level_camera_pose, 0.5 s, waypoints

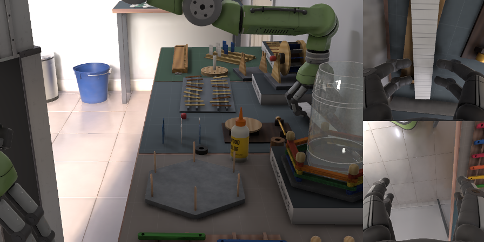R -242 374 474, 0 100 0, 99 0 -11, 126, tips 18 -74 147, 18 74 147, -18 74 147, -18 -74 147. L 351 488 1204, 0 100 0, -99 0 -12, 42, tips 18 29 131, 18 -29 130, -18 -29 130, -18 29 131. Base. Camera 503, 0 39 92, 100 1 0
R440593369500600500599500489126t500500500i500500500m500500500r500500500 L588622551500600500401500488042t500500500i500500500m500500500r500500500 B500500500

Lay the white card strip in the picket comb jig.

L588622551500600500401500487027t500493500i500509500m500509500r500490500
